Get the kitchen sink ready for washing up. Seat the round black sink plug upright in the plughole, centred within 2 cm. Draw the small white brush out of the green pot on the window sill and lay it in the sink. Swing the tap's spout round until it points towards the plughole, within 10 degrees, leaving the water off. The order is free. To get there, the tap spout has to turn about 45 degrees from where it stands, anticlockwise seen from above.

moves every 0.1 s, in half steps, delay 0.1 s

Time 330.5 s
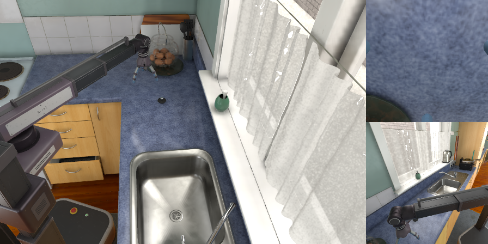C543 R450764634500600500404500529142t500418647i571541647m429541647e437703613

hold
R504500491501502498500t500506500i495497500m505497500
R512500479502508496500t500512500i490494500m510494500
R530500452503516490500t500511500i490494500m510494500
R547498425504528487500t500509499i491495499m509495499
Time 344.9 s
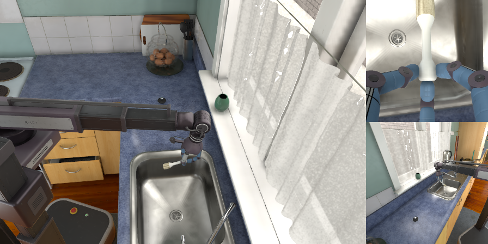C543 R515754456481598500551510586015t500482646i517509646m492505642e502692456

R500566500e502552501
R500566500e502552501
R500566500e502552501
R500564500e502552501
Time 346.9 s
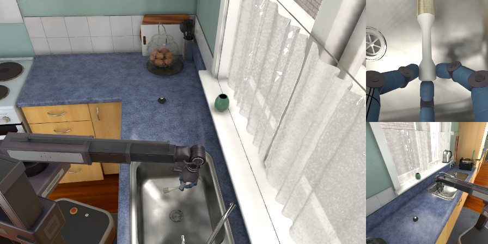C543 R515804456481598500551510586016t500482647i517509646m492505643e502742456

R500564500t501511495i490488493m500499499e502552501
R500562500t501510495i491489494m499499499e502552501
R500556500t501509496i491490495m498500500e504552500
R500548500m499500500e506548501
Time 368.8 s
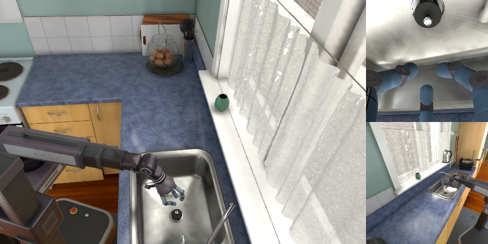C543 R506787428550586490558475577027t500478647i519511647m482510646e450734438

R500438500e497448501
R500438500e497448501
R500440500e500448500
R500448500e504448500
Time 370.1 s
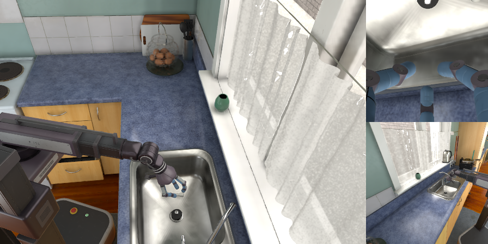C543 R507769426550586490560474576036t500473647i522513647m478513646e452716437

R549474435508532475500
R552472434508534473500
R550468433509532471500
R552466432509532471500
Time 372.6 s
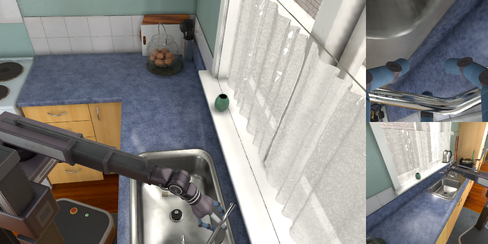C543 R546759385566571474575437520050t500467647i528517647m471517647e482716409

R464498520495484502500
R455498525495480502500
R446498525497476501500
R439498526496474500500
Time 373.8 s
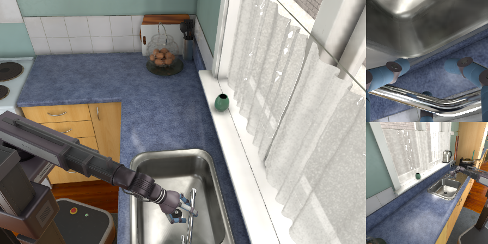C543 R517759395571571498559442556050t500467647i528517647m471516647e451716407

R450500498496480500500m503499499
R468500498497486501500
R485500499m503500499
hold
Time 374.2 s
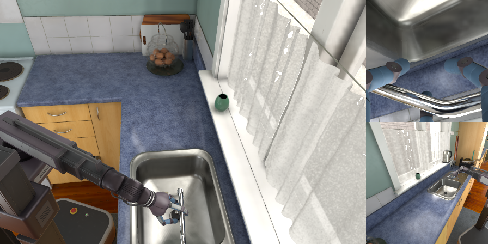C543 R508759395571571505551444566050t500467647i528517647m471516647e442716403

R497498501m503500499
hold
Rm504500499
hold
R499494502500500496500
R499486502500500491500
R494472499501500483500m503500499
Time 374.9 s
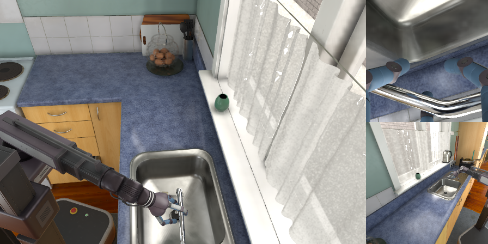C543 R507759395570571506550444566050t500467647i528517647m472516647e441716403

R484460497503500475500
R454456494502500472500m501499499
R423460494502500477500
R397476493501500485500m499500500
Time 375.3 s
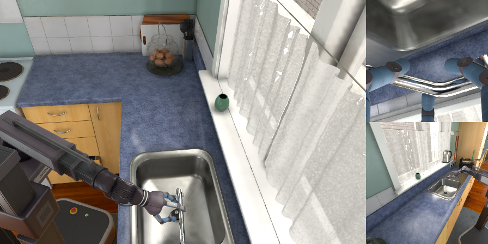C543 R504753394579560507542437565049t500467647i528517647m474517646e434716402

R389490491501500494500m498500501
R409500492500500500500
R439502493m498500501
R470502497
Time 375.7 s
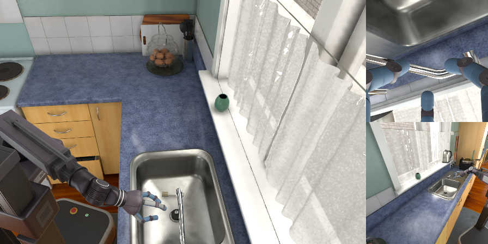C543 R488750393583555508538434565049t500467647i528517647m473516646e415716403

hold
hold
hold
hold
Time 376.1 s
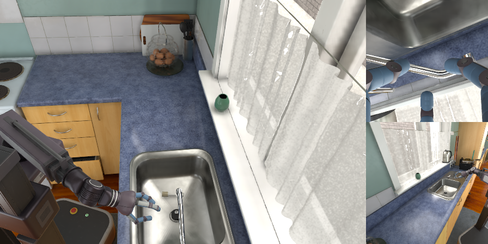C543 R482750392583556508538434565050t500467647i528517647m472516647e411716403

hold
hold
hold
hold
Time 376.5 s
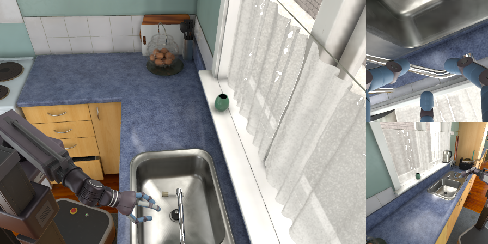C543 R482750392583556508538434565050t500467647i528517647m472516647e411716403

hold
hold
hold
hold
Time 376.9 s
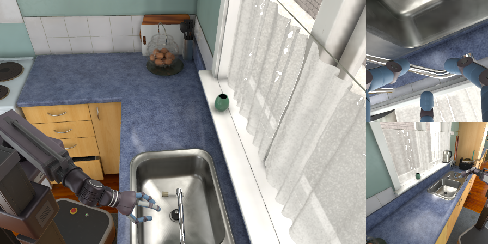C543 R482750392583556508538434565050t500467647i528517647m472516647e411716403

done
